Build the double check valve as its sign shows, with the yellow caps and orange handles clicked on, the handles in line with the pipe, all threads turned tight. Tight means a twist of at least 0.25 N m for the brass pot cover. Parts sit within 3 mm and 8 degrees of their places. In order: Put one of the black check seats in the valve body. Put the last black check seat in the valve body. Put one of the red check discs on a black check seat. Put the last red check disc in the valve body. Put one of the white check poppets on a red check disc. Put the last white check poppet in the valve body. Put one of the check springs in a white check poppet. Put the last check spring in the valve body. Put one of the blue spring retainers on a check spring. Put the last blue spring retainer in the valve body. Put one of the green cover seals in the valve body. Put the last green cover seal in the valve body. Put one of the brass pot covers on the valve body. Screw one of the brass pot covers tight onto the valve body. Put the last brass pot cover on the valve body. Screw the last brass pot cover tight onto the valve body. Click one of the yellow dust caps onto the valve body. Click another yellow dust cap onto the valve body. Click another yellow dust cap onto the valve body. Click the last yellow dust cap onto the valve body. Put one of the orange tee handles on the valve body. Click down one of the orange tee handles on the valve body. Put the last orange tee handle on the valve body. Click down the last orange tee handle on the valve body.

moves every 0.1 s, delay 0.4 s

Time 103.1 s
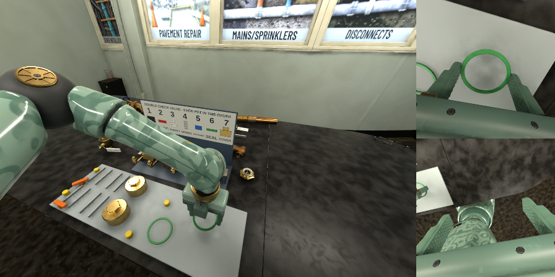C536 R577528272500600501594501466110e627510236 L499613305500600500595500469074e437522304 E506536

L474489539
L473496541
L473500542
L472501542
L471501543
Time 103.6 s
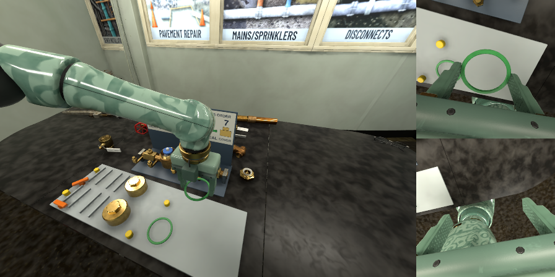C536 R577528272500600501594501466110e627510236 L492592315500600500595500469074e426513299 E506536

L472501542
L473501542
L473501542
L474503539
L477505535
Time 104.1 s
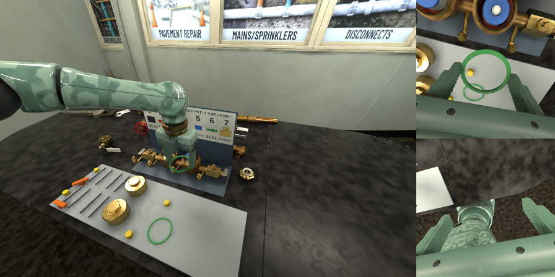C536 R577528272500600501594501466110e627510236 L476591339500600499595500469074e418520300 E506536

L484506527
L491507516
L495504507
L499501502
hold
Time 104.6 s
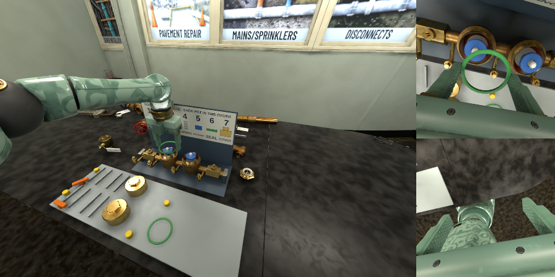C536 R577528272500600501594501466110e627510236 L461593361500600499595500469074e420528303 E506536

hold
L500512499
L500523499e501509502
L500522500
L500514500
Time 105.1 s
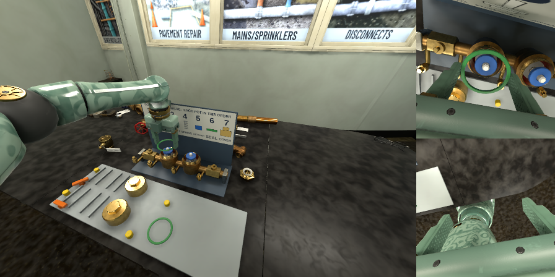C536 R577528272500600501594501466110e627510236 L459595366500600500595500469074e422531304 E506536

L500506499
hold
hold
L500503499499508499500
L501506499499516499500
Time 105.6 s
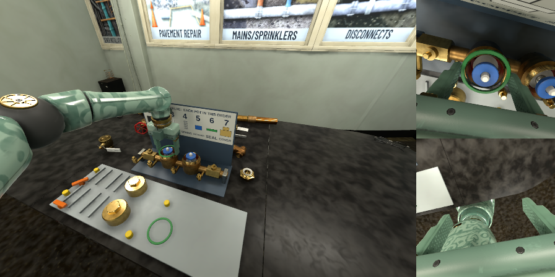C536 R577528272500600501594501466110e627510236 L459603366500600500595501469074e422535305 E506536

L501508500500518500500
L501510500500519500500
L501510499499520500500
L501510499499520499500
L501508499500520499500
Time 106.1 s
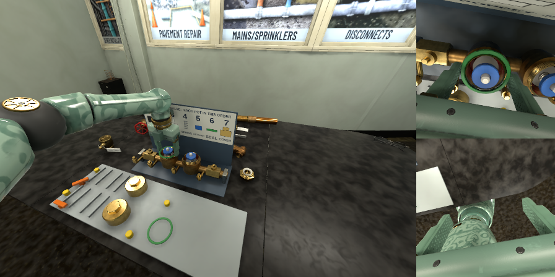C536 R577528272500600501594501466110e627510236 L459604366500600500591500459074e422536305 E506536

L501507499500519500500
L501505499499512500500
L501505499500506500500
hold
hold
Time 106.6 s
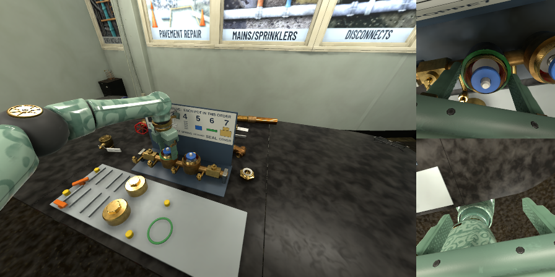C536 R577528272500600501594501466110e627510236 L459607366500600501570500429074e422540305 E506536

L501502499500503500511
L501500499
hold
hold
hold
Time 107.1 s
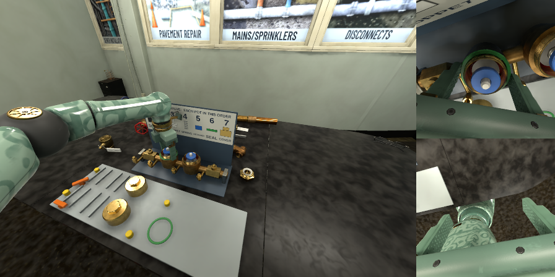C536 R577528272500600501594501466110e627510236 L459607366500600500566500425074e421540305 E506536

hold
hold
hold
L500483499e501487499
L500467496500499500500
L501462482500495501500
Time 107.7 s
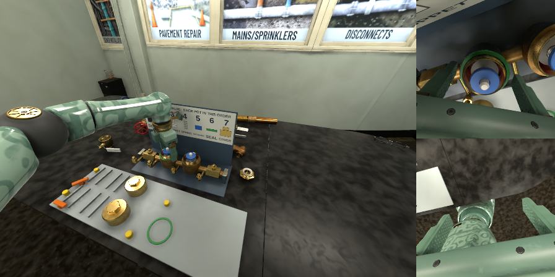C536 R577528272500600501594501466110e627509236 L459607366500600500564500423085e421540305 E506536

L502466466500490501500
L503476455500488500500
L503488448499488500500
L504497445499487500500
L504503444499487500500
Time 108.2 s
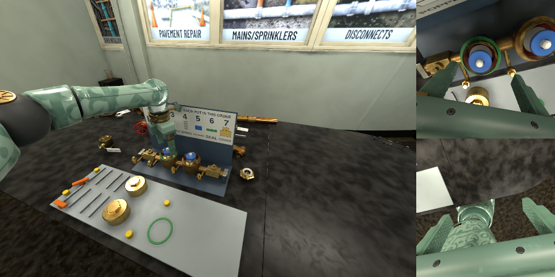C536 R577529272500600501594501466110e627510236 L459594360500600501568501427085e418533303 E506536

L504509445499488500500e484488486
L504514446499488500500
L504518448499488500500
L504521450499488500500
L503524454499488499500
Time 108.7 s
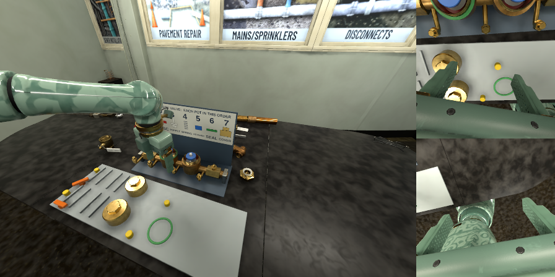C536 R577529272500600501594501466110e627510236 L462591332500600501583501445085e403522294 E506536

L503526459499489499500
L502523472499493500500
L501518485
L501510493
hold
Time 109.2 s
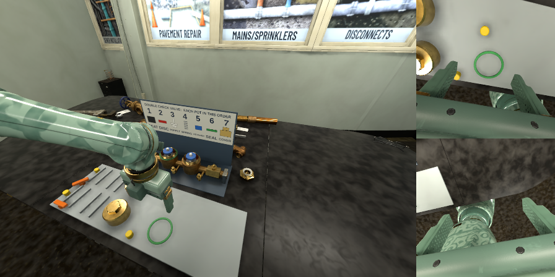C536 R577529272500600501594501466110e627510236 L464602305500600501594500466085e399520291 E506536

L500500499
L500500500
hold
hold
L500513501
L500527502
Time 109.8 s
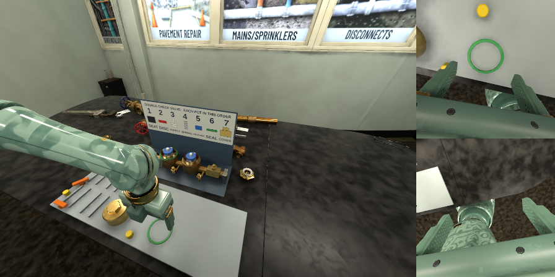C536 R577529272500600501594501466110e627510236 L464609299500600500595500469085e400523293 E506536

L500531501
L500528500
L500521499
L500514499e498516502
L500507499e498510501
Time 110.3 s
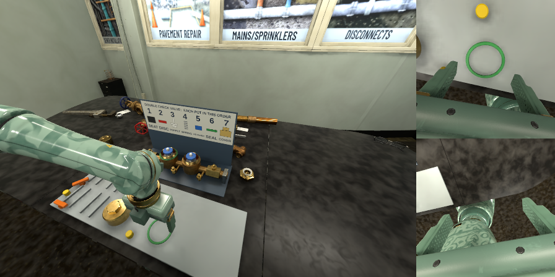C536 R577529272500600501594501466110e627510236 L464615300500600500595500469085e401527295 E506536

hold
hold
hold
L499501500500500501477
L499500500
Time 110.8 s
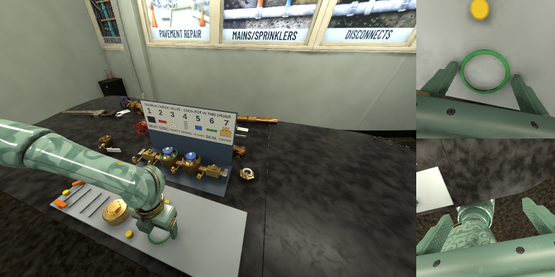C536 R577529272500600501594501466110e627510236 L465625300500600500595500469085e402535297 E506536

hold
hold
hold
hold
L500485500
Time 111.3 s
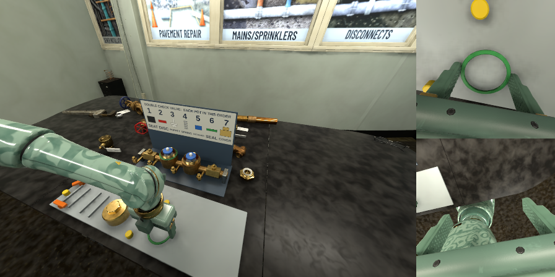C536 R577528272500600501594501466110e627510236 L464625300500600500595499470074e401535297 E506536

L500468501
L502458507
L505455514
L509460525
L512470536
L514480544
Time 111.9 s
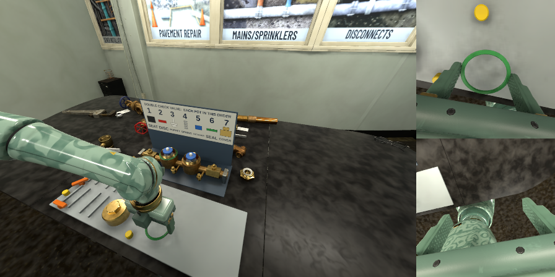C536 R577528272500600501594500466110e627509236 L465616300500600500595500469074e401530295 E506536

L516488547
L516491548
L516492548
L516492548
L516492548
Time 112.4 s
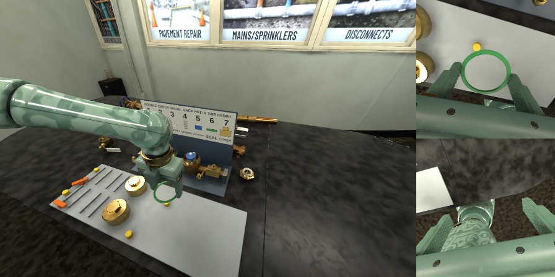C536 R577528272500600501594500466110e627509236 L471598319500600499595500469074e406520295 E506536

L515494546
L514496542
L510501531502500500500
L506504520
L503504509
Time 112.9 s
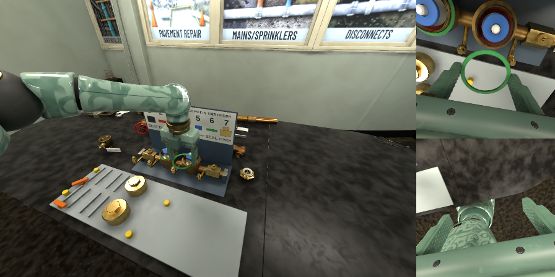C536 R577528272500600501594500466110e627509236 L479594345500600499595500469074e422524302 E506536

hold
L500500500
hold
L499502500
L499512499
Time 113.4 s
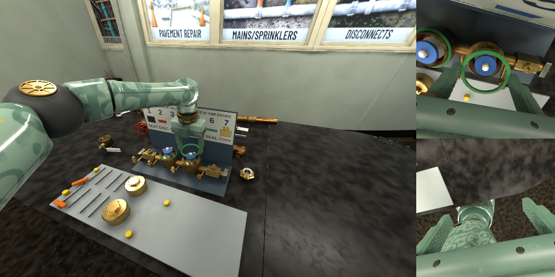C536 R577528272500600501594500466110e627509236 L484594358500600500595500469074e434529306 E506536

L499522499
L499521500
L499514500
L500506499
hold
hold
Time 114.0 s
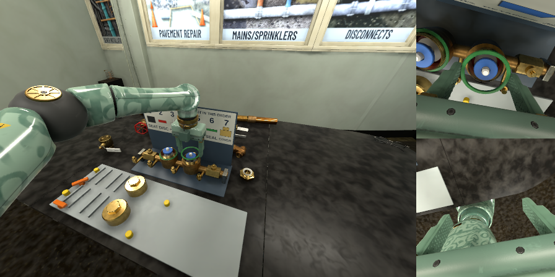C536 R577528272500600501594501466110e627509236 L483600358500600500595500469074e434532306 E506536

L500503500500508500500
L500506500500516500500e501504501
L500508500500518500500
L500509499499519500500
L499509499499520500500
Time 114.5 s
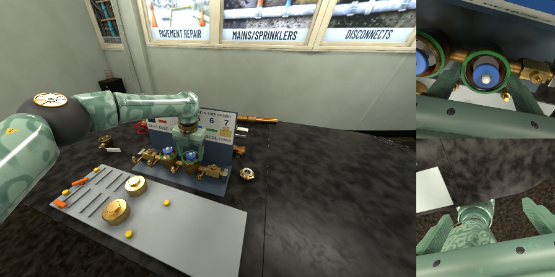C536 R577528272500600501594501466110e627510236 L483603358500600500595500469074e434535307 E506536

L499508500500519500500
L499507500500519500500
L499505499500518500500
L499505499500512501500
L499505499500506501500
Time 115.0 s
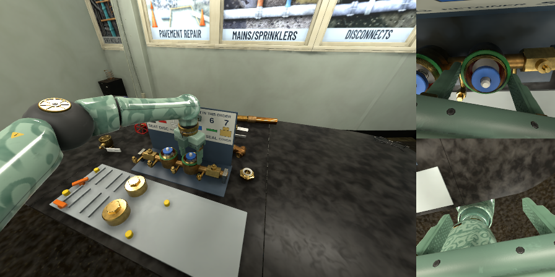C536 R577528272500600501594501466110e627510236 L483606358500600500581500441074e434537307 E506536

hold
hold
L499502499500502501511
L499500499
L499499500
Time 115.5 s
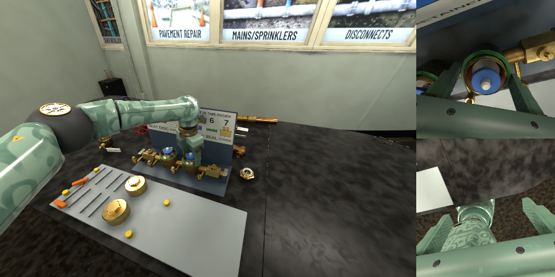C536 R577528272500600501594501466110e627510236 L483607358501600500566500425074e433539307 E506536

hold
hold
hold
hold
hold
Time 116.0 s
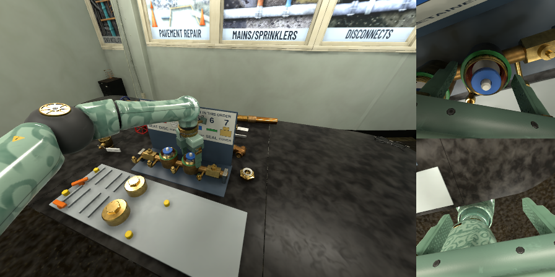C536 R577528272500600501594501466110e627509236 L483607358500600500565500424085e433539307 E506536

L500485499
L497471498500499500500
L487465494500495500500
L476467489500490500500e474474492
L465479484499488500500e464477488
L458491480499488500500
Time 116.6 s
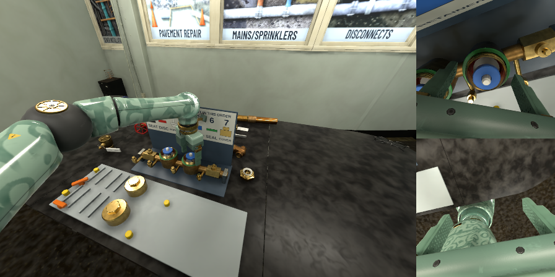C536 R577528272500600501594501466110e627509236 L482601358500600501565500424085e432536306 E506536

L455498478499488500500
L454501478499488500500
L454501479500488500500
L455502478500487500500
L456508478499487501500
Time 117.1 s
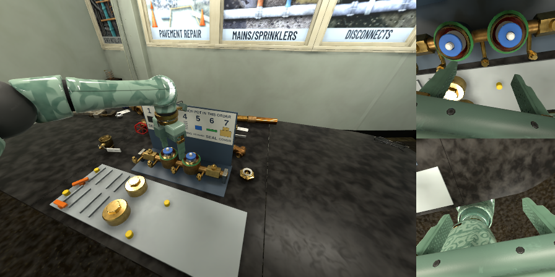C536 R577529272500600501594501466110e627510236 L466591350500600501578500437085e417527302 E506536

L459514480499488501500
L469524485499488500500
L480531490499489500500
L490528495500493501500
L497520498
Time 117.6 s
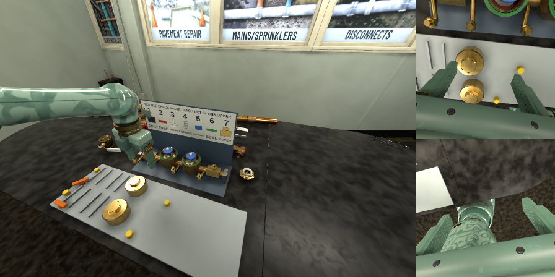C536 R577529272500600501594501466110e627510236 L442594339500600501590500457085e393526289 E506536

L499510499500500500500
hold
hold
hold
L497503502
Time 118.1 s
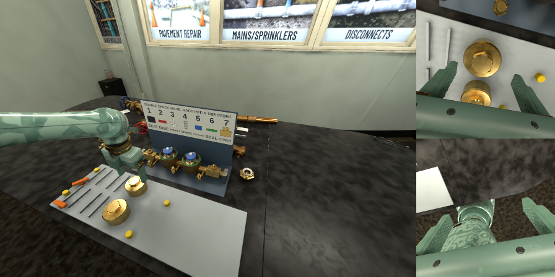C536 R577529272500600501594501466110e627510236 L434607335500600500595500470085e386533285 E506536

L495508504
L497516503
L499522501
L500521500
L500516499
L500512499e502502502
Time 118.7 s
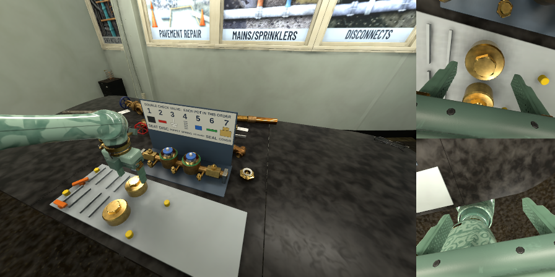C536 R577529272500600501594501466110e627510236 L433609336500600500595500469085e386535285 E506536

L500508499
L500503500
hold
L500500499
L500500499
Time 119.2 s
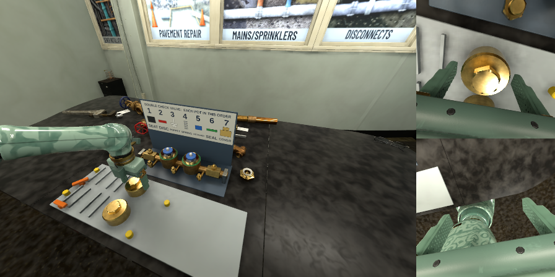C536 R577529272500600501594500466110e627510236 L433619336500600500595500469085e387539287 E506536

L500499500500500500474
L500499500
hold
hold
hold
hold
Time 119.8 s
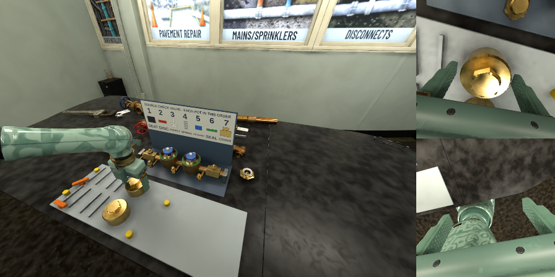C536 R577529272500600501594501466110e627510236 L433620336500600500595500469073e387539287 E506536

L500484499
L500468500
L500454500
L501447501
L504445505500496500500
L509450510500492500500
L519464521500490500500
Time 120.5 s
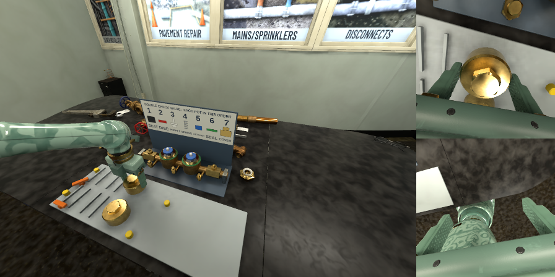C536 R577529272500600501594500466110e627510236 L433612336500600500595500469072e386534285 E506536

L528478531500490501500
L534490537501490501500
L534497538501491500500e546499527
L533500536501491499500e547502524
L530501533502491500500
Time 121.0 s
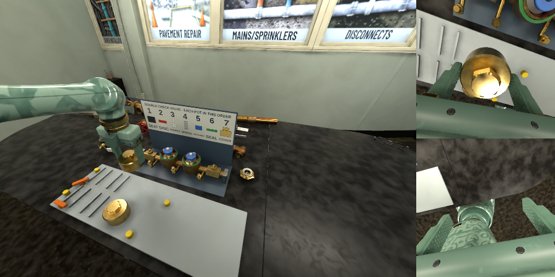C536 R577529272500600501594500466110e627510236 L437589342500600500598500479072e391525287 E506536

L522504524
L514505515501498500500
L506502507
hold
hold
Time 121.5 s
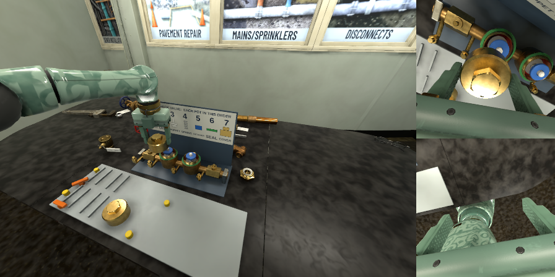C536 R577528272500600501594500466110e627509236 L455587361500600499600500497072e417524301 E506536

hold
L500505499
L500512500
L500514500
L500513500
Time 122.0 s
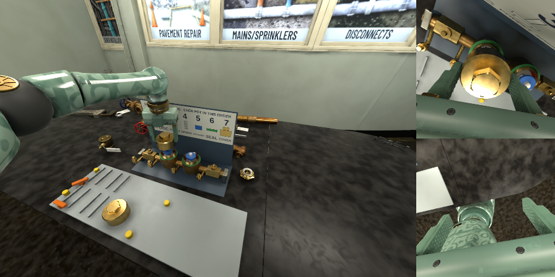C536 R577528272500600501594500466110e627509236 L459589366500600500600500499072e423527303 E506536

L500512499
L500511499
L500507499
L500503499
hold
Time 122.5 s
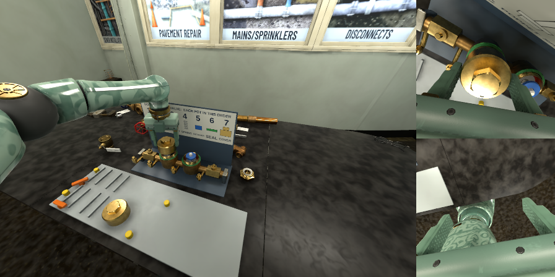C536 R577528272500600501594500466110e627509236 L459595366500600500600500499072e423530304 E506536

L501499499
hold
hold
L501499499500520500500
L501499499500540500500e497506500
L501499499500547500500
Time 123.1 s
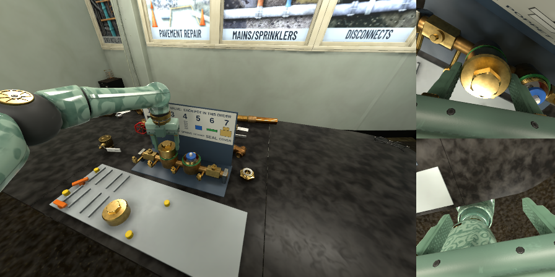C536 R577528272500600501594500466110e627509236 L459600366500600500600500499072e423533304 E506536

L501499499499547500500
L501499499499546500500e500507501
L500499499499546499500
L500499499499546499500
L500500499499546499500
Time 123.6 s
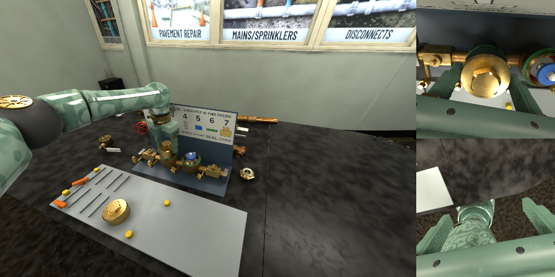C536 R577528272500600501594500466110e627510236 L459600366500600501583500445072e422535305 E506536

L501500499499546499500
L500500499498546499500e501506501
L500500499498546500500
L500500499498546500500
L500500499498546500500
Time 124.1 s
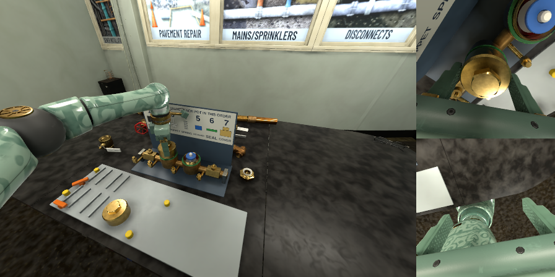C536 R577529272500600501594501466110e627510236 L458600366500600501509501400072e420540305 E506536

L500500499498543500500
L500500499498527501500
hold
L500500499499501501500
hold
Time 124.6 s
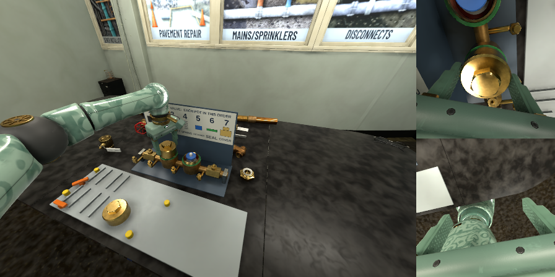C536 R577528272500600501594501466110e627510236 L458600366501600501424501435072e419545305 E506536

hold
L500501500499490501510
L500501500499478501507
L500501500499464501500e503491500
L500500499500452501500
L499498499500447501500
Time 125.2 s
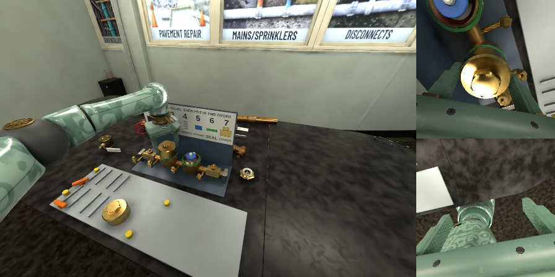C536 R577528272500600501594500466110e627510236 L458600366501600501420501440072e419546305 E506536

L499499499500447501500
L500499500500446501500
L500499499500447500500e502489500
L500499499501446500500
L500499499501446500500
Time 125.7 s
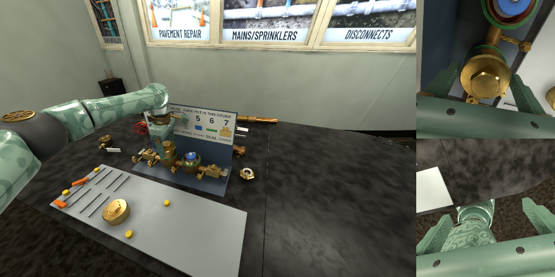C536 R577529272500600501594500466110e627510236 L458600366500600500489500401079e420542305 E506536

L500499500500446500500
L499499500500447500500e505489500
L499500499500446501500
L500499499501446501500
L500499499501447500500e500497500
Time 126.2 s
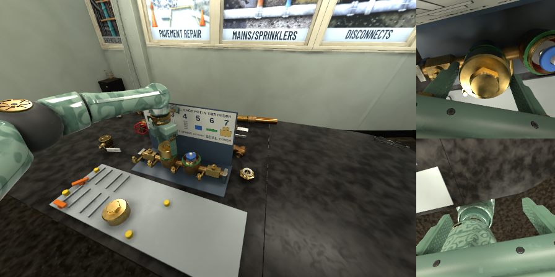C536 R577528272500600501594501466110e627510236 L459600366500600500580500440079e421537305 E506536

L500499499501446500500e499502501
L499500500500446500500
L500500500500450500500e500501499
L500499499501469500500
L499499499500490500500
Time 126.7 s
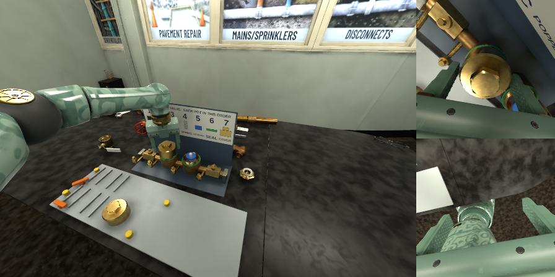C536 R577529272500600501594501466110e627510236 L458600366500600500593500538079e423532304 E506536

hold
hold
L501500500500510500480
L501500499500521500500
L500500499500536500500
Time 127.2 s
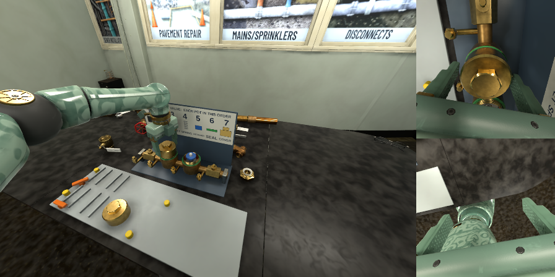C536 R577528272500600501594500466110e627510236 L458600366500600500556500583079e423533304 E506536

L500500499500548499500
L500500499500553499500
L500500499500554499500
L500500499499554499500
L500500499499554499500e499507501
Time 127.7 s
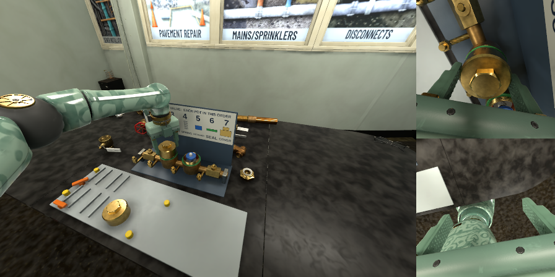C536 R577528272500600501594501466110e627510236 L458600366500600500585500553072e422535305 E506536

L501500499499553499500
L501500499499554499500
L501500499499554499500
L501500499499554499500
L501500499498553499500
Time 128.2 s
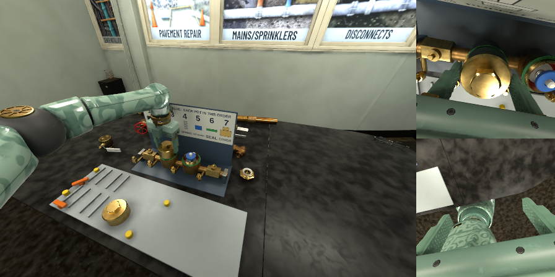C536 R577528272500600501594501466110e627510236 L458600366499600501589501454072e420540305 E506536

L501500499498553499500
L501500499498554499500e502506501
L501500499498553500500
L501500499498554500500
L501500499498550500500
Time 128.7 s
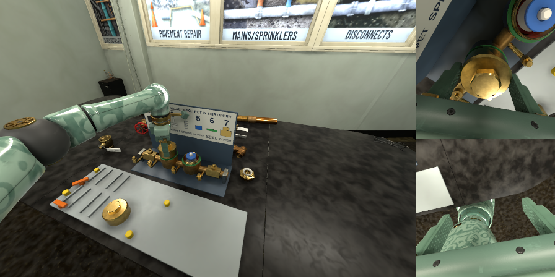C536 R577528272500600501594501466110e627510236 L458600366500600502505502400072e419545305 E506536

L501500499498530501500
hold
hold
hold
L501500499499491501510
